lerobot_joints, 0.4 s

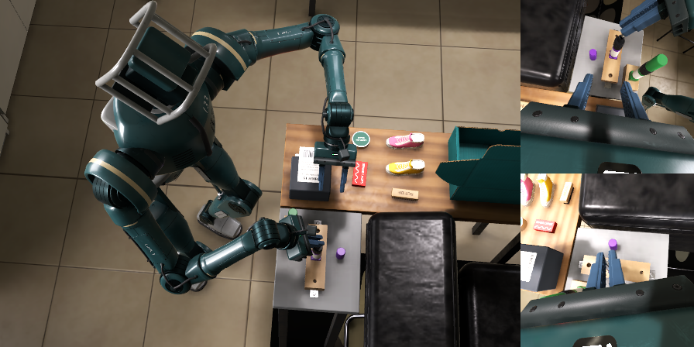R joints 35 13 -34 109 -144 86 1, 510 -14 959, 47 48 -74, 73 -69 1, 7. L joints 65 56 -63 116 -94 61 -9, 466 127 1001, 29 -57 -77, -89 -45 0, 46. Torso joints 403. Base. Camera 727 -550 2691, -24 33 -91, 84 54 -3
{"right_j1.pos": 35.3, "right_j2.pos": 13.2, "right_j3.pos": -33.6, "right_j4.pos": 109.4, "right_j5.pos": -144.3, "right_j6.pos": 85.9, "right_j7.pos": 0.8, "right_grip.pos": 6, "left_j1.pos": 64.6, "left_j2.pos": 56.5, "left_j3.pos": -62.7, "left_j4.pos": 116.1, "left_j5.pos": -94.3, "left_j6.pos": 61.4, "left_j7.pos": -8.9, "left_grip.pos": 42, "t1.pos": 402.8, "forward.pos": 0.0, "left.pos": 0.0, "turn_left.pos": 0.0}

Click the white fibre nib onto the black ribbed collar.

{"right_j1.pos": 34.4, "right_j2.pos": 13.4, "right_j3.pos": -34.1, "right_j4.pos": 108.8, "right_j5.pos": -144.9, "right_j6.pos": 84.3, "right_j7.pos": 0.4, "right_grip.pos": 0, "left_j1.pos": 64.5, "left_j2.pos": 56.5, "left_j3.pos": -62.7, "left_j4.pos": 116.1, "left_j5.pos": -94.3, "left_j6.pos": 61.3, "left_j7.pos": -8.9, "left_grip.pos": 42, "t1.pos": 402.8, "forward.pos": -0.2, "left.pos": 0.0, "turn_left.pos": 0.0}
